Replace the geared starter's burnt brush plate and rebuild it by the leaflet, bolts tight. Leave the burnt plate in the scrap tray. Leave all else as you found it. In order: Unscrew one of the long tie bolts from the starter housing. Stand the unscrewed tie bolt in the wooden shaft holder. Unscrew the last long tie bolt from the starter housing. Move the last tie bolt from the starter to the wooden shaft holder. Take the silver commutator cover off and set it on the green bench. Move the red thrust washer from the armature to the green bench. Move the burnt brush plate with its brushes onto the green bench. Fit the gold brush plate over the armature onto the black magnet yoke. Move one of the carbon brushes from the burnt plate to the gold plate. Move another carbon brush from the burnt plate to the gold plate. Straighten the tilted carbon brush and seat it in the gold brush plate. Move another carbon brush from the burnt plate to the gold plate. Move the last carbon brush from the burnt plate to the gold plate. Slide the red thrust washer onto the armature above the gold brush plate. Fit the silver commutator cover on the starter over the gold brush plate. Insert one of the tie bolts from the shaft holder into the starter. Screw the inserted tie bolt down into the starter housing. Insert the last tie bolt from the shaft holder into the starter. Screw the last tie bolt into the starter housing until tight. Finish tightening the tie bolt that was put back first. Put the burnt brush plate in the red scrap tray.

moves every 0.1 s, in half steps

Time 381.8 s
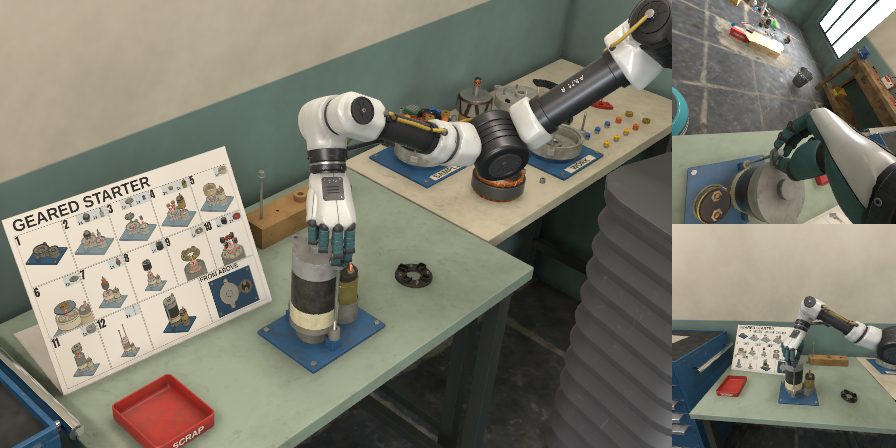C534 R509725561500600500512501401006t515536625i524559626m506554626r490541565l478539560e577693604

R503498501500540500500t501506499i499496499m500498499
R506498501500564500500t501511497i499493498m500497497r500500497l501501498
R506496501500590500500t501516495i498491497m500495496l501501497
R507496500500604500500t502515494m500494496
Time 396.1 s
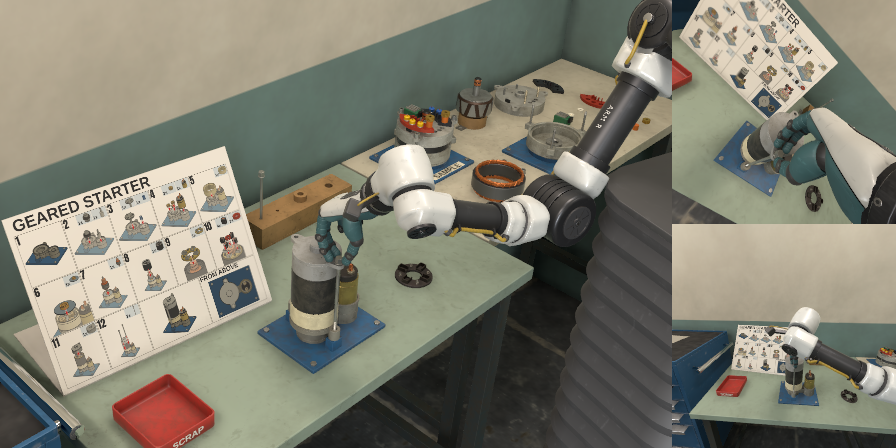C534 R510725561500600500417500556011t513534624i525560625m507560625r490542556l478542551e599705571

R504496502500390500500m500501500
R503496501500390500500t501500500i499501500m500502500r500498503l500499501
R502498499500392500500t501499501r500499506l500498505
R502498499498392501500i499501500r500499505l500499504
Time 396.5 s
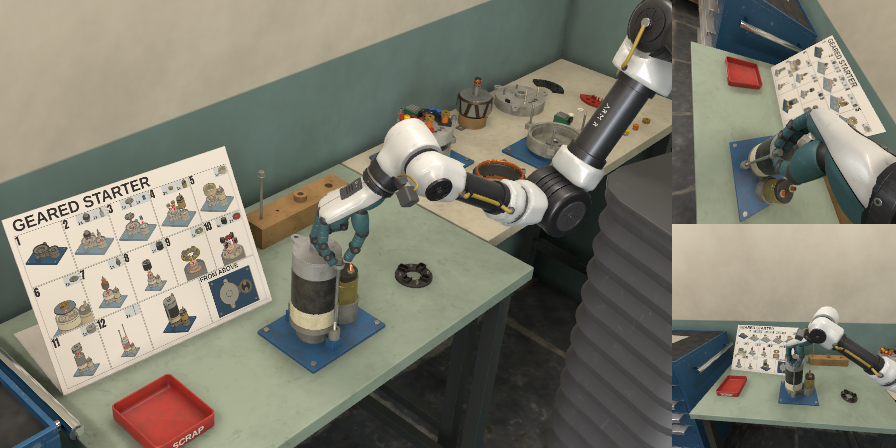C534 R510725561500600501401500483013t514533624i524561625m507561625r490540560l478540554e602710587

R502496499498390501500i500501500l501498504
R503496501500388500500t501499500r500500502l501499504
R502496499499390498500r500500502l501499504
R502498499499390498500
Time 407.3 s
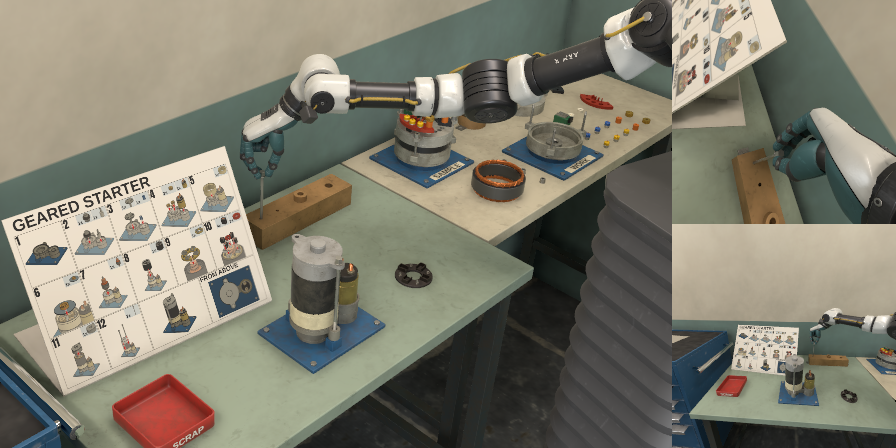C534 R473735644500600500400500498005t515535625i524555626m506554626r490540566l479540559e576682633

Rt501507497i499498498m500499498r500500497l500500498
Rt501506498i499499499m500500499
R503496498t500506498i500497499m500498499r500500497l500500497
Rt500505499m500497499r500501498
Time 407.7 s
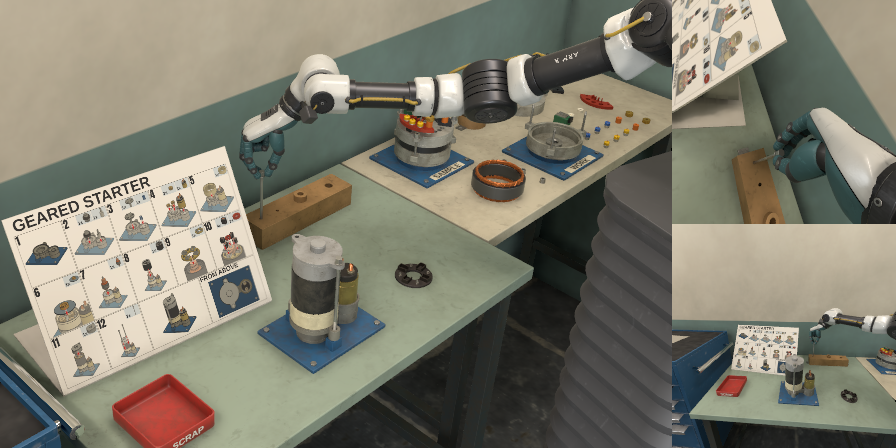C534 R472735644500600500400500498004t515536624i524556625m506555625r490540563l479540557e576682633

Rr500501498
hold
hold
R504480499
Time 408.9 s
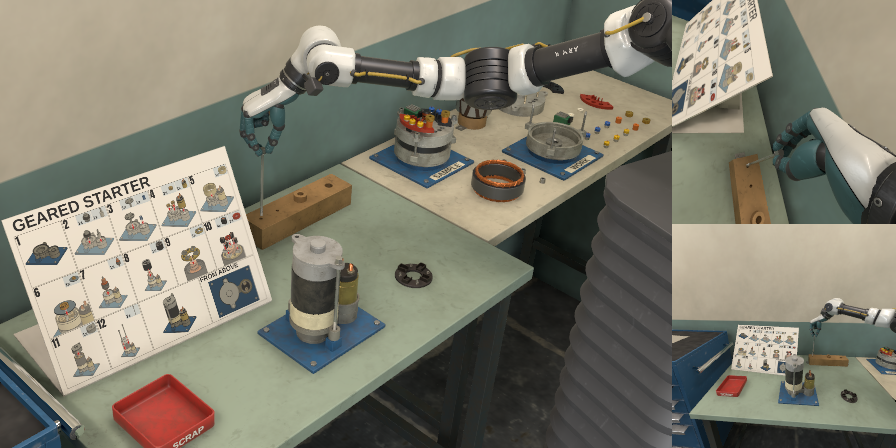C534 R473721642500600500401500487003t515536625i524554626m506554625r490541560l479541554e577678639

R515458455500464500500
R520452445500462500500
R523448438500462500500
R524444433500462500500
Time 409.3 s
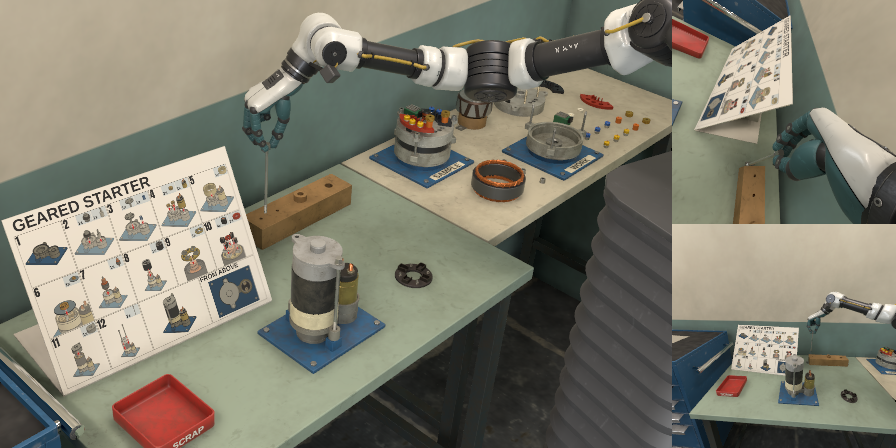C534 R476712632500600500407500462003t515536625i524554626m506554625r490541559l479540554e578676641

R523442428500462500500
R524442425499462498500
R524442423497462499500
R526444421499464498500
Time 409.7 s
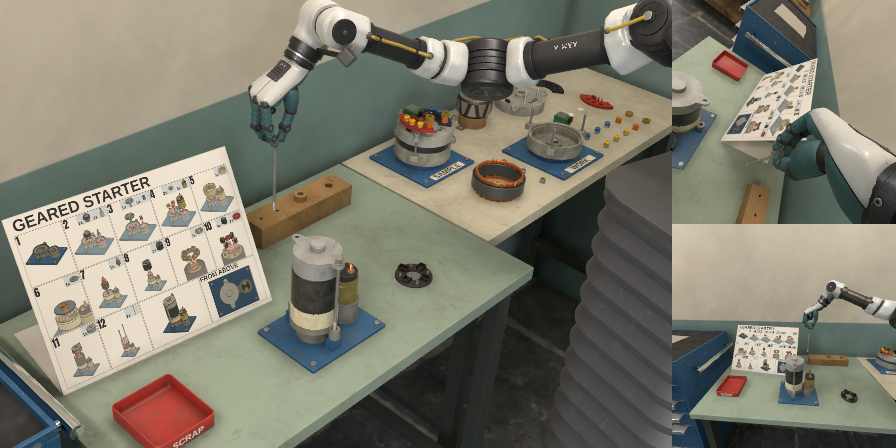C534 R480701617500600500421500439003t515536625i524554626m506554625r490541559l479540554e575674639

R528446420500464500500
R527448416500462500500
R525452420500462500500
R525454420500462500500
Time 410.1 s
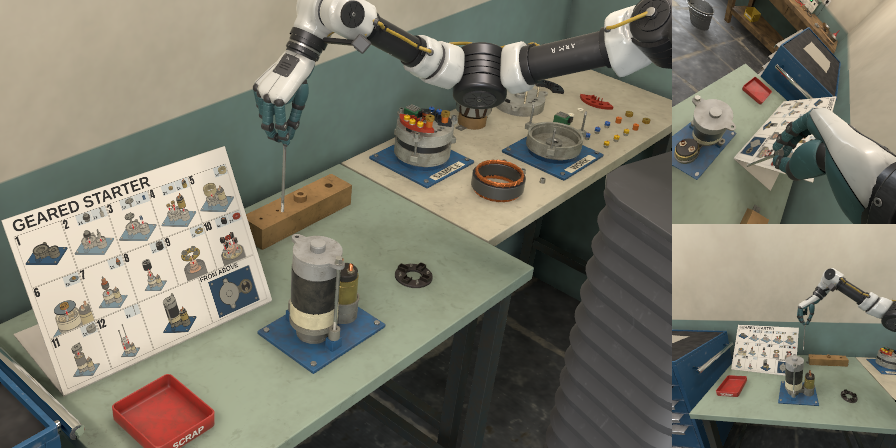C534 R485691601500600500439500420003t515536625i524554626m506554625r490541559l479540554e571674631

R524458423500464500500
R522464426499466498500
R518468431499466498500
R515474441500470500500
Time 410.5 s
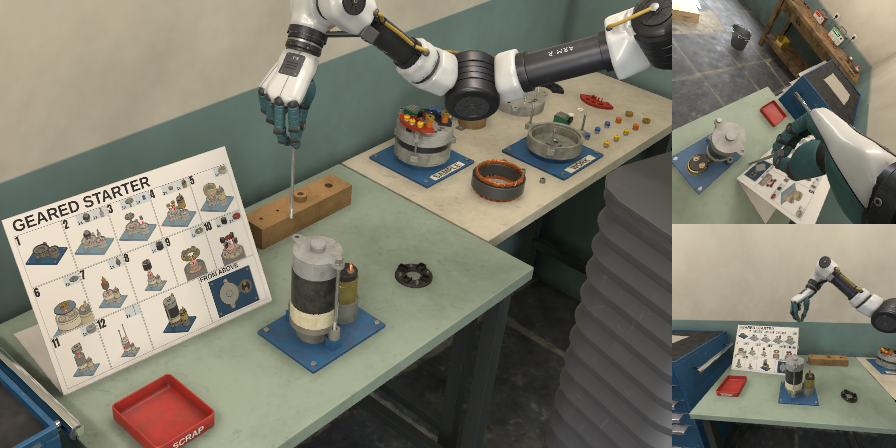C534 R489685586500600500461500408003t515536625i524554626m506554625r490541559l479540554e565673619

R515478451500476500500
R512482465500482500500
R509484474500488500500
R505490487500494500500
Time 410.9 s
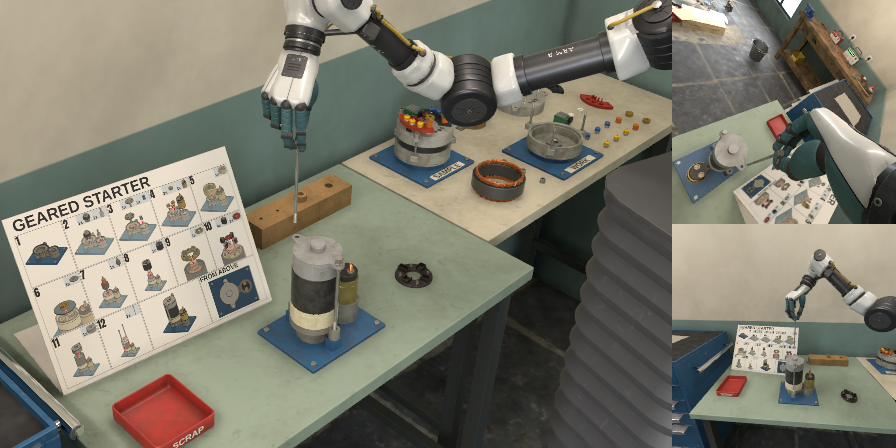C534 R491681578500600500474500403003t515536625i524554626m506554625r490541559l479540554e563672611

R505494494
R504496499
hold
hold
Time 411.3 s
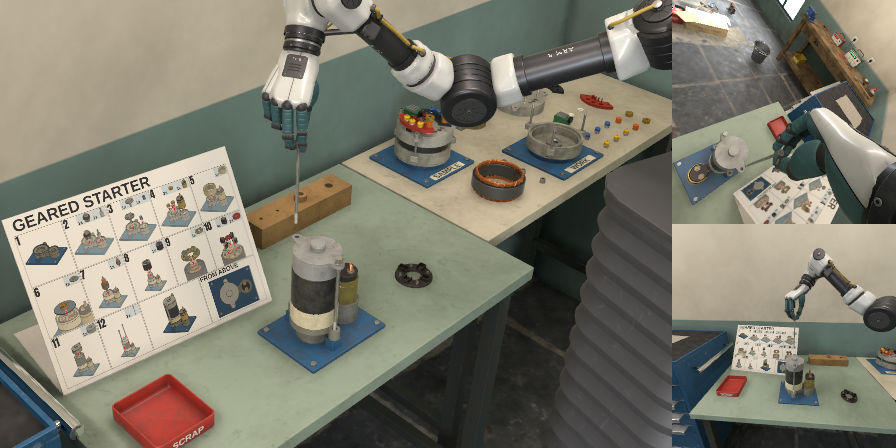C534 R491681577500600500475500403003t515536625i524554626m506554625r490541559l479540554e562672611

hold
hold
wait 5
R504504502
R506514505
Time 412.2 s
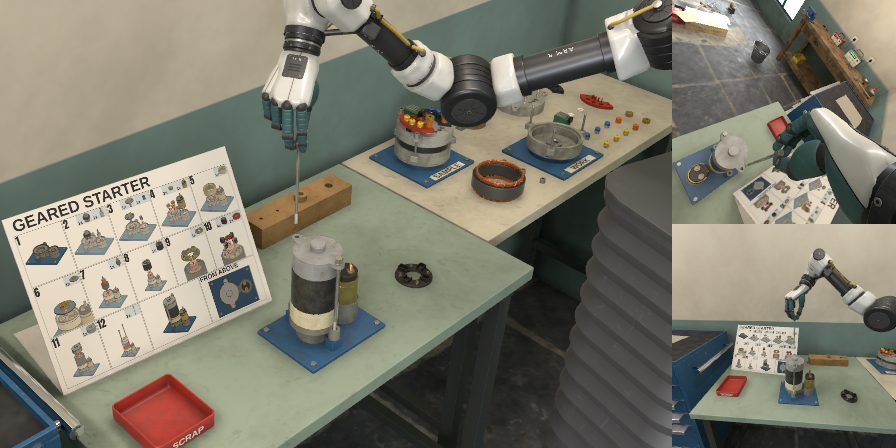C534 R491682578500600500475500403003t515536625i524554626m506554625r490541559l479540554e563672611

R506522505
R506524505
R504522502
R504518499
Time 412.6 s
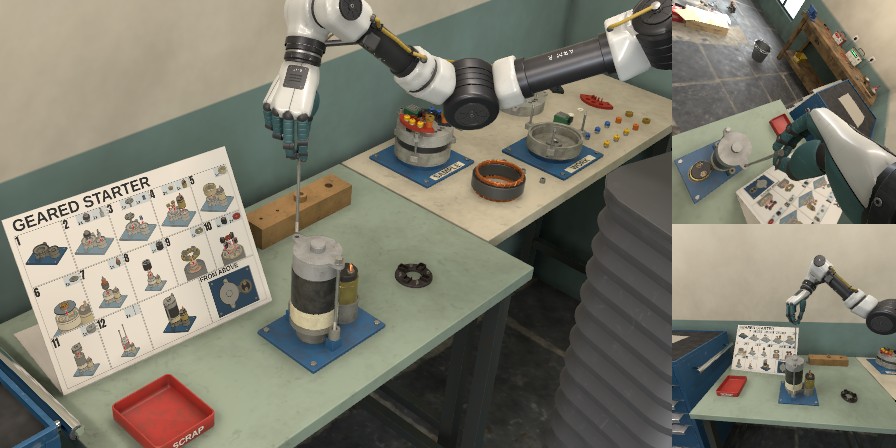C534 R492687579500600500475500403003t515536625i524554626m506554625r490541559l479540554e564674613

R503516498
R503512498
hold
hold
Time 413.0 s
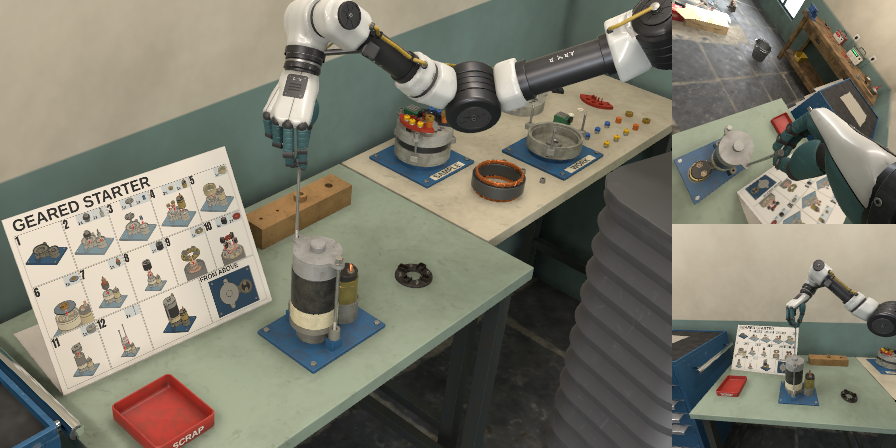C534 R492690579500600500475500403003t515536625i524554626m506554625r490541559l479540554e565676614

hold
R504508499
R504524499
R504542499
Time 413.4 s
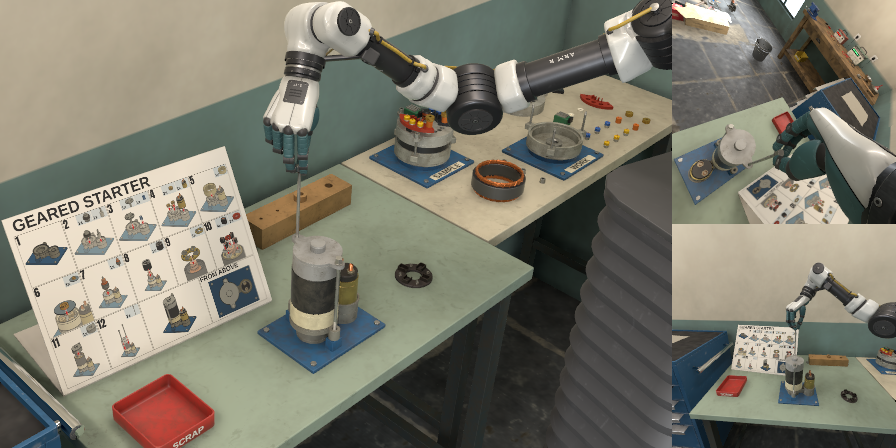C534 R492694579500600500475500403003t515536625i524554626m506554625r490541559l479540554e566677614

R504554499499500503500
R504562499
R504562499
R504556499
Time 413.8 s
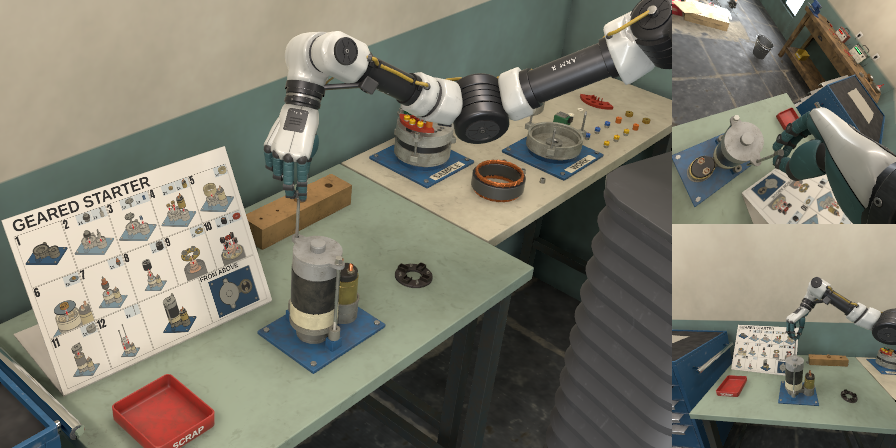C534 R492707579499600500475500403003t515536625i524554626m506554625r490541559l479540554e569682615

R504546499
R504530499
R503518501
hold
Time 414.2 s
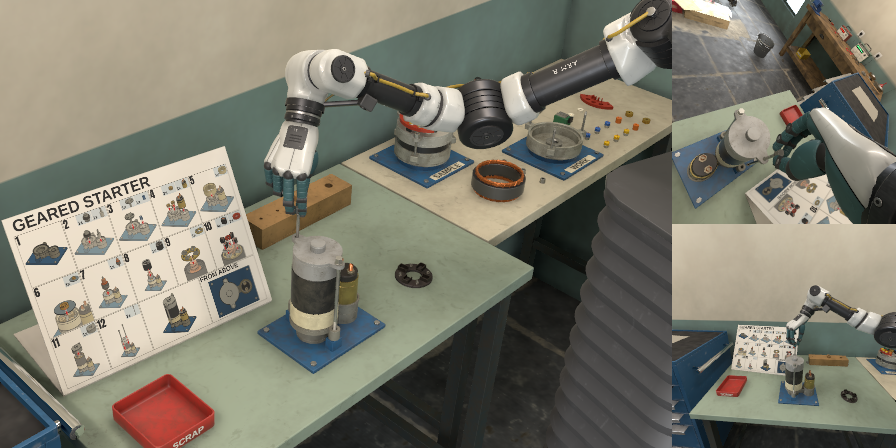C534 R492713579499600500475500403003t515536625i524554626m506554625r490541559l479540554e571685615

R503500498
hold
hold
hold
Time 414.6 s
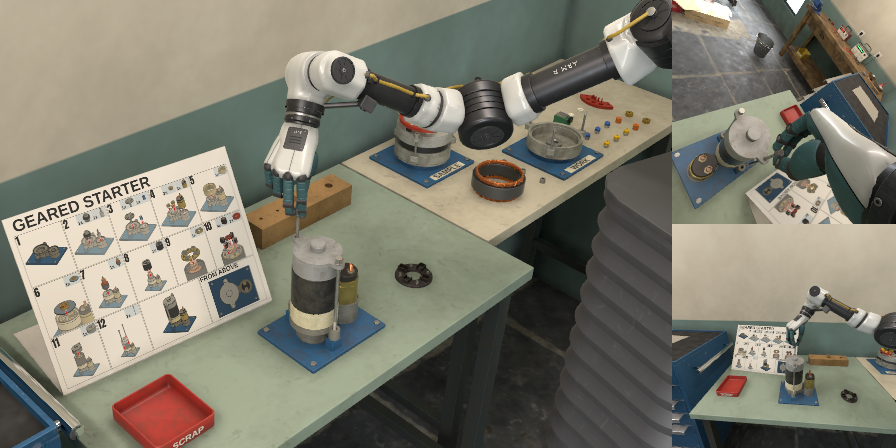C534 R492714579499600500475500403003t515536625i524554626m506554625r490541559l479540554e571685615

R503498501
R503502501499500503500
R504506499
R504508499
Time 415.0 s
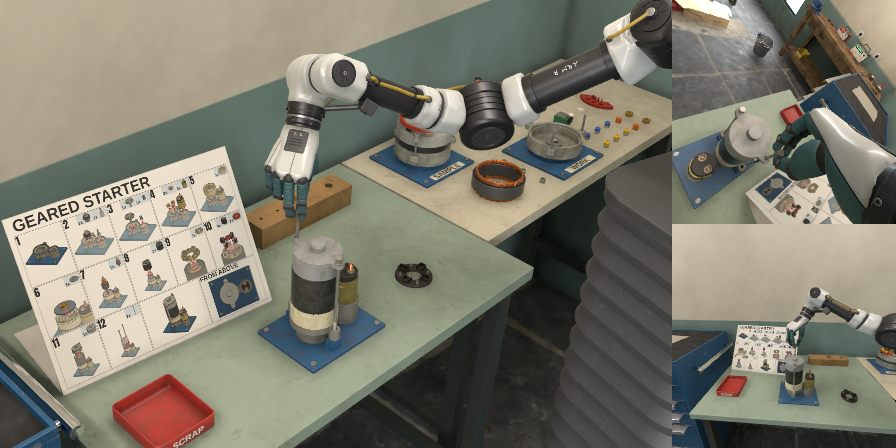C534 R492715579498600500475499403003t515536625i524554626m506554625r490541559l479540554e572685616

R504508499498500501500
R503508501
R503508501
R504508499
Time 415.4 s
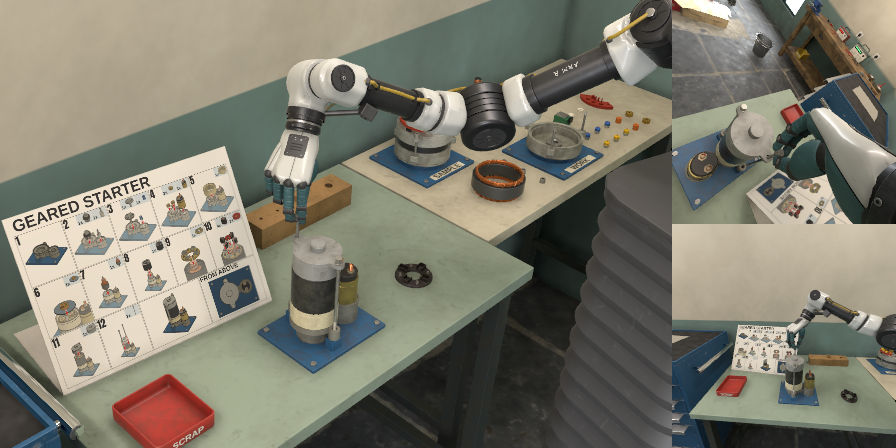C534 R492717579498600499475499403003t515536625i524554626m506554625r490541559l479540554e573686616

R504510499
R503508498
R503508498499500503500
R503508498
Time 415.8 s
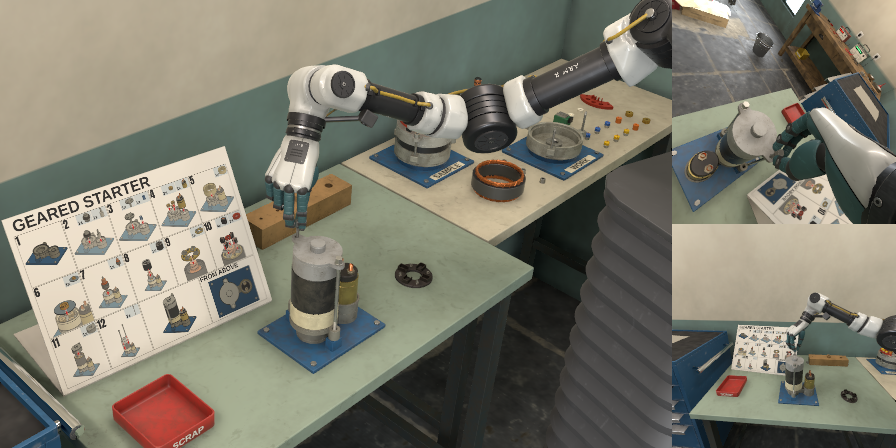C534 R492720579497600499475498403003t515536625i524554626m506554625r490541559l479540554e573687616

R503508501
R503508501
R504508499
R503508498
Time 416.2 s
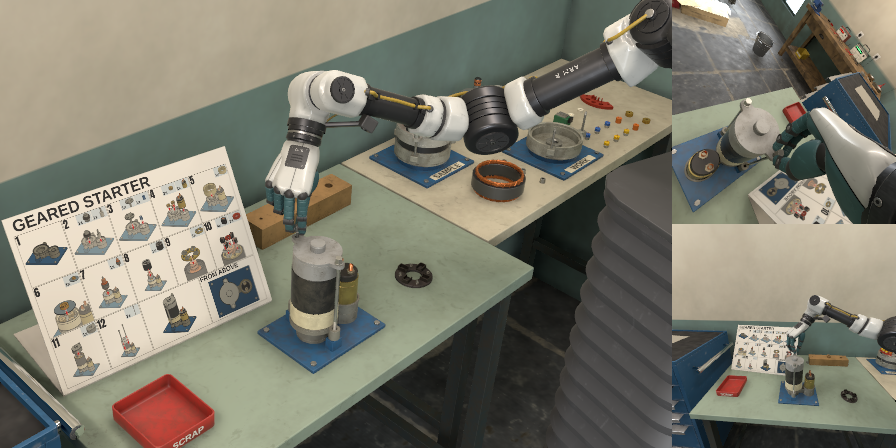C534 R492722579497600499475498403003t515536625i524554626m506554625r490541559l479540554e574688616

R503506498
R502504499
R503504501
hold
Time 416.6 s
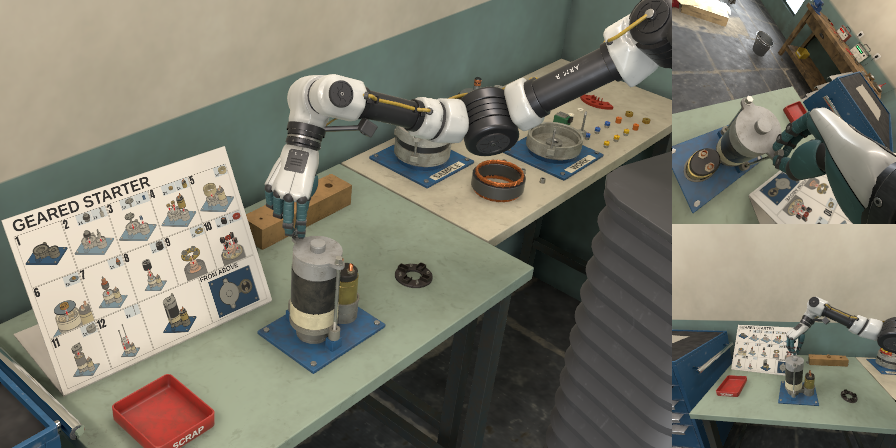C534 R492724579497600499475498403003t515536625i524554626m506554625r490541559l479540554e574688615

R504498499
R504496499
hold
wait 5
R503496498502502499500
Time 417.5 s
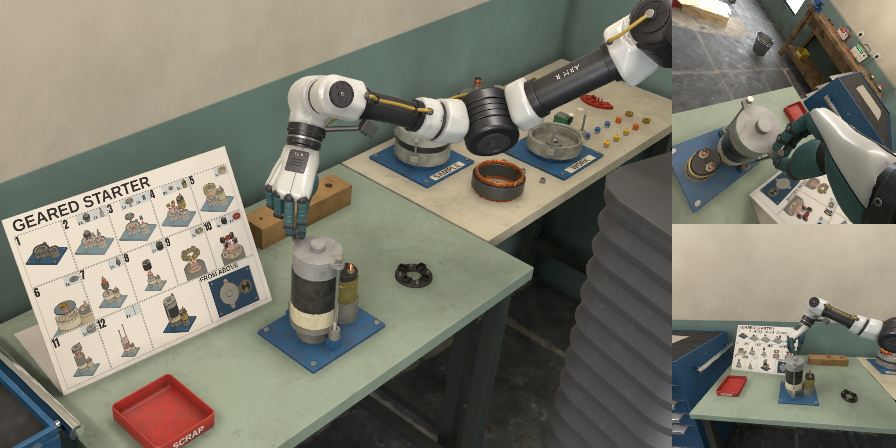C534 R492724579497600499475498403003t515536625i524554626m506554625r490541559l479540554e574688615

hold
R503496498500506500500
R503496501500512500500
R503496501500520500500
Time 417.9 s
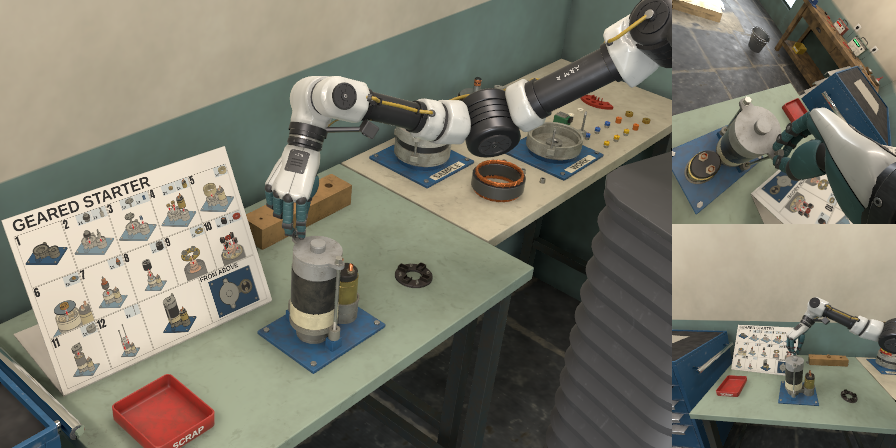C534 R492724579498600500469499405003t515536625i524554626m506554625r490541559l479540554e575689616

R503496501499528498500
R504496499500540500500
R503496498502566499500
R505496497502588499500
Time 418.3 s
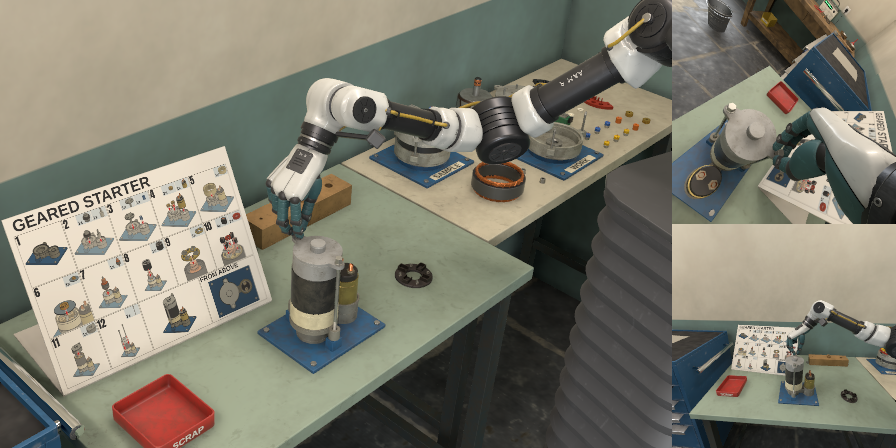C534 R492724579499600501437500422003t515536625i524555626m506554625r490541559l479540554e580694618

R504496495500604500500
R504496495500610500500
R502496496500614500500
R502496496500616500500
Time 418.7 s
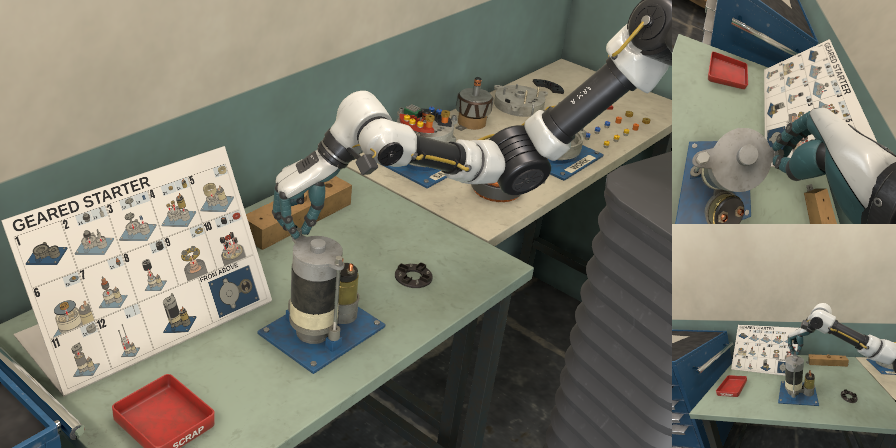C534 R492724579500600501401500487003t515536625i524555626m506554625r490541559l479540554e588702607

R502498496502614499500
R501498494502614499500
R499496496503614501500
R501496497503614501500
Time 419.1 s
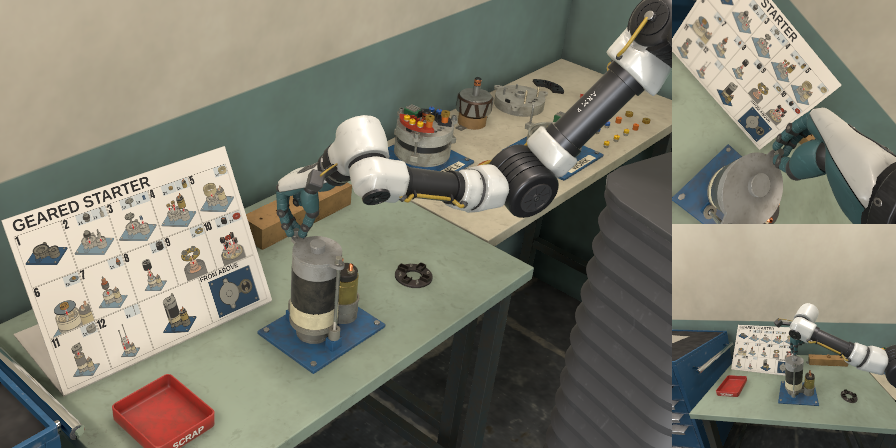C534 R492724578500600500422500562002t515537624i525555626m506554625r490541559l479540554e586701587

R502496496502612499500
R502496496500608500500
R503496498500592500500
R503496498500576500500t501506498i498495498m500496498
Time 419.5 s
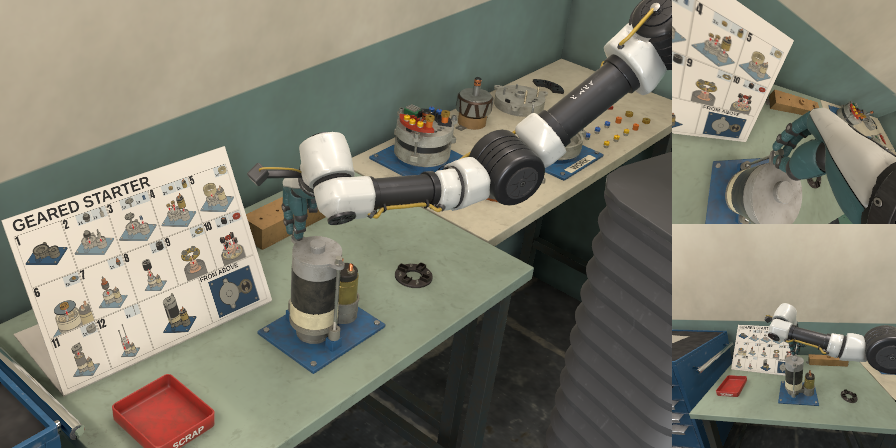C534 R492724578500600500480500598002t515537625i525555626m506554625r490541559l479540554e576687574

R503496498500550500500
R504496499500522500500
hold
hold
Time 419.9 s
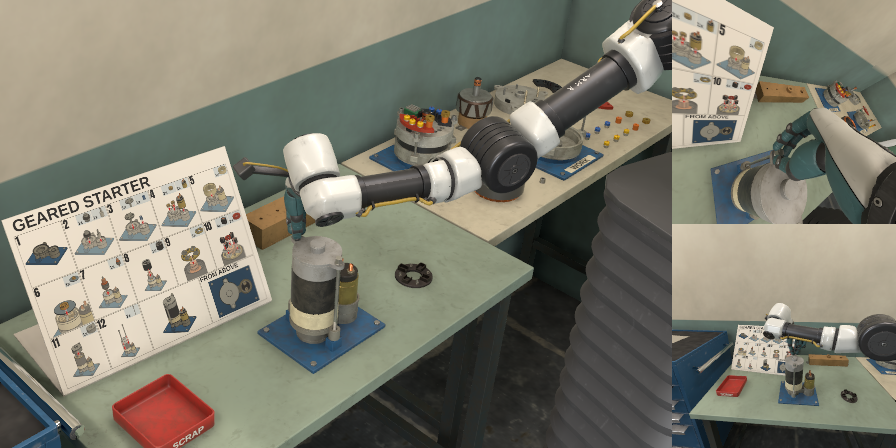C534 R492724578500600500496500600002t515537624i524555626m507554625r490541559l479540554e571680572

R503494498
hold
R503492498
R504496499
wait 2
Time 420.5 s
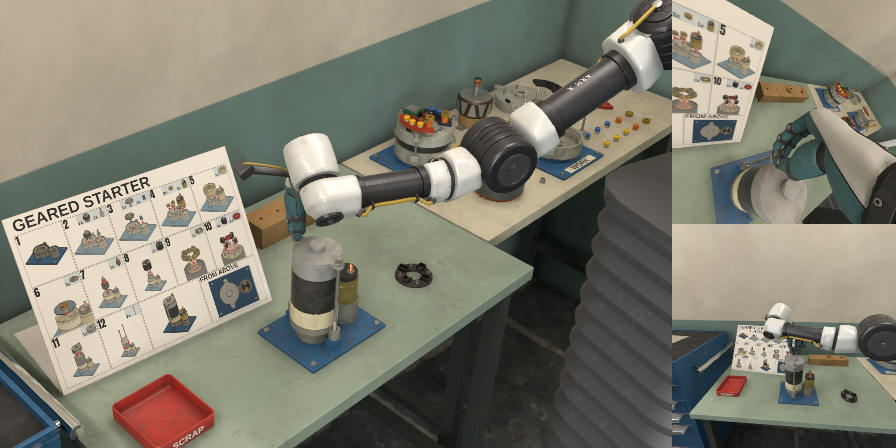C534 R492724578500600500496500600002t515537624i524555626m507554625r490541559l479540554e571680571

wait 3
R503496498t500503499i499497499m500498499
R503496498500496500500t500501500i500499500m500499500
R503496498500488500500t500498500i500502500m500502500
R504496499498480501500t500496500i500504500m500504500
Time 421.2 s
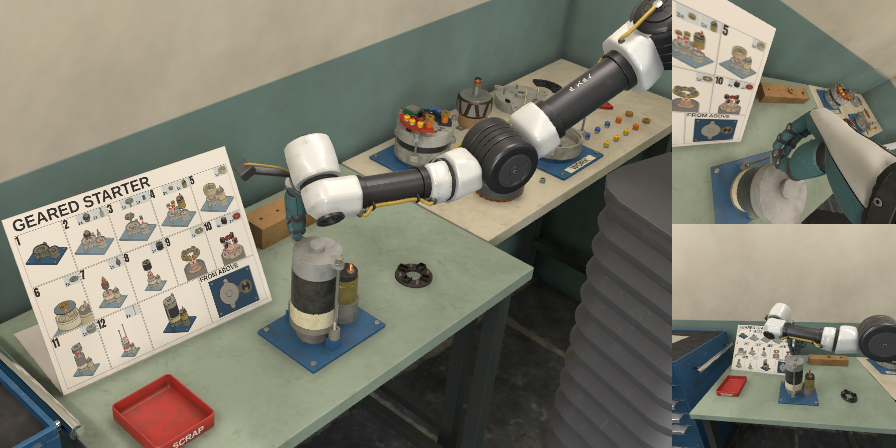C534 R492724578500600500492500600004t515536625i525556626m507554626r490541559l479540554e572681572

R503496501498470501500t500494500i500507500m500508500r500500501l500500501
R503496501500458500500t500496500i499506499m500508500r500499503l500499502
R503496501500434500500m500506500r500498503
R504496502500410500500i499500500m500502500r500498503
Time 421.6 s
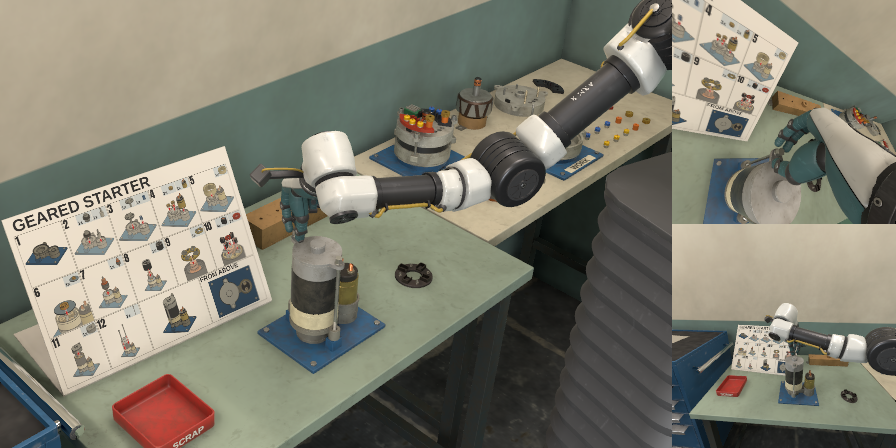C534 R492724578501600500462500593016t515532624i524563625m507563625r490540562l479540555e578690576

R504496502500396500500i500499500m500499500r500500502l500500502
R506496501500392500500r500500502
R503496501498392501500r500500502
R503496501498392501500r500500502l500500502
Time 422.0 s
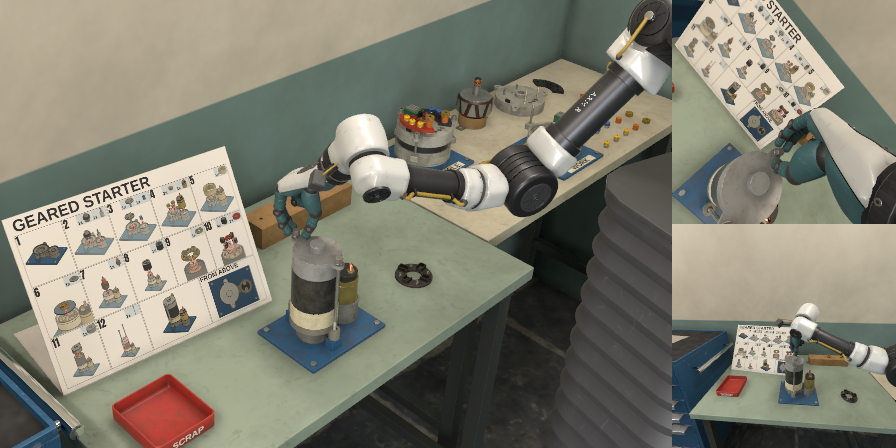C534 R492724578501600500410501543016t515531624i524562625m507562625r491539564l479540557e587702590

R503496501499392503500
R503496501498390501500
R503496501500390500500
R502496499500392500500
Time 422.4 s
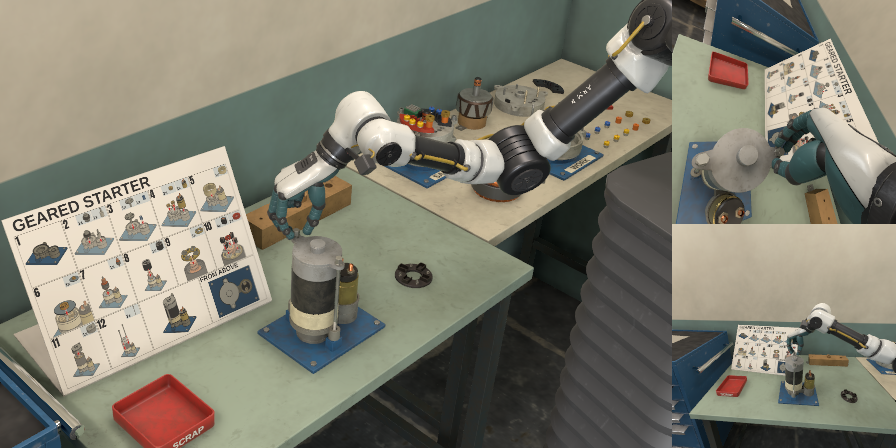C534 R492724579500600501405501468016t515531624i524562625m507562625r490540566l478540559e587702609

R502496499497392499500
R500494500497394499500l500499501
R500494500499398498500
R500494500499398498500
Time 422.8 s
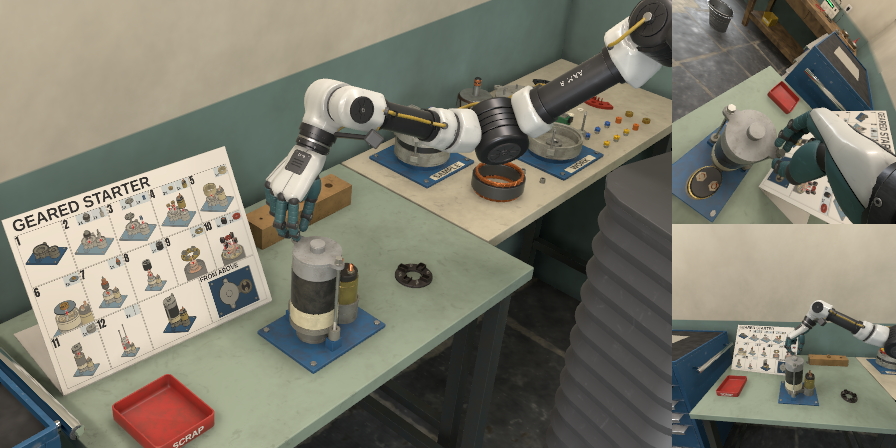C534 R492724579500600501452501413016t515531624i524562625m507562625r490540566l478539560e578692616

R502494499499408498500
R502494499498418501500
R503496498498446501500
R504494499500476500500
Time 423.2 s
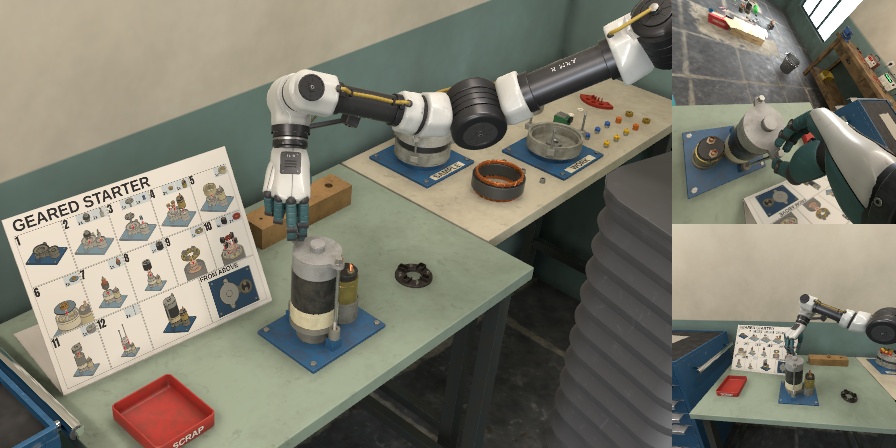C534 R491724578500600500504500400016t515531624i524562625m507562625r490540566l478539560e566679606

hold
hold
hold
Rt500505500i500496500m500495500
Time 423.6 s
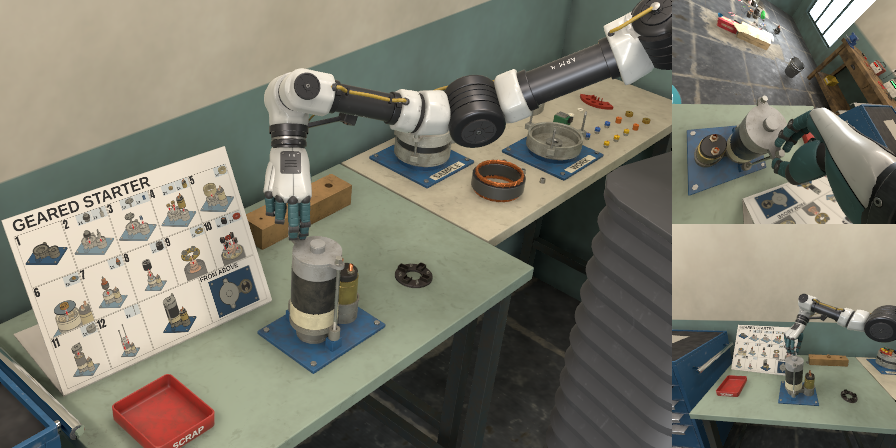C534 R492724579500600500507500400016t515531624i524562625m507562625r490540566l478539560e566679606

R502498499498502501500
R503496501499504503500t500505500i500495500m500495500
R504496502501506502500t500505500i500495500m500495500
R504496502500512500500t500505500i500495500m500499500
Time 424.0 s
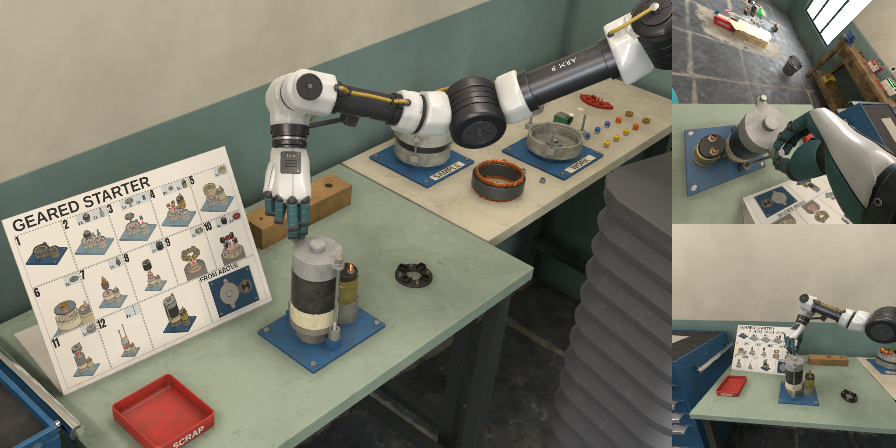C534 R491724579499600500505500400006t515536625i524557625m507557626r490540566l478539560e566680607

R503496501500520500500t500500499i500495500
R504496502500530500500t500502499m500497499
R506496501500540500500t501508497i498496498m499494497l501501499
R504498502500564500500t502516495i498494497m499491496r500500497l501500497
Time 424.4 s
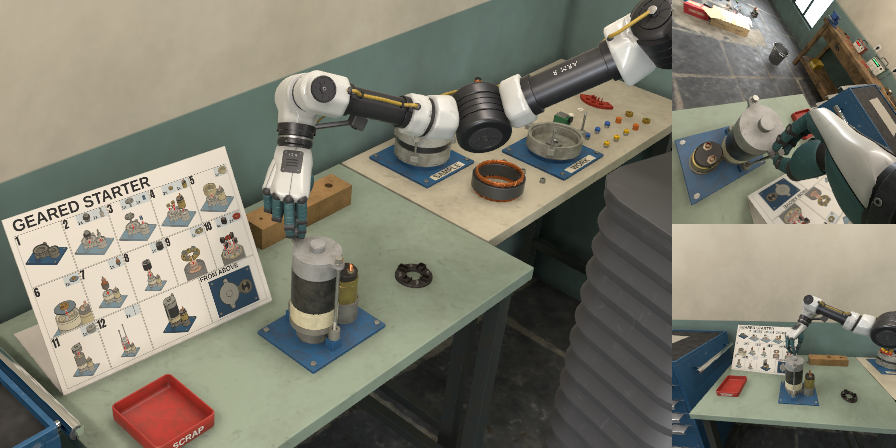C534 R492724579500600500485500401004t515537624i525555626m507557626r490540566l478539560e571685612

R506498501500586500500t502519494i497492497m499489495
R504496499500600500500t502517494i498491497l501500497
R506498498500604500500i498491496r500500497l501501497
R505498497500608500500t501515494
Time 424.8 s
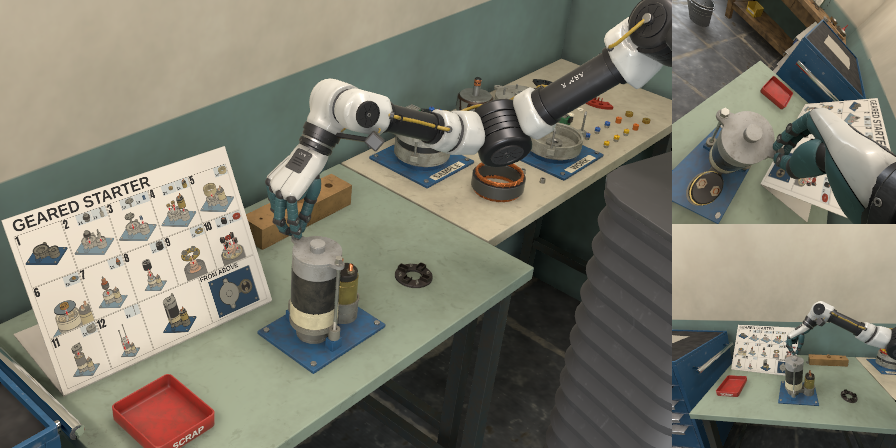C534 R492724579500600500428500430001t516540624i525555626m506556626r491540562l479539556e582696617

R505498497500610500500r500500497l500500498
R505498497500612500500r500500497l500500498
R502496496500612500500
R502496496502612499500
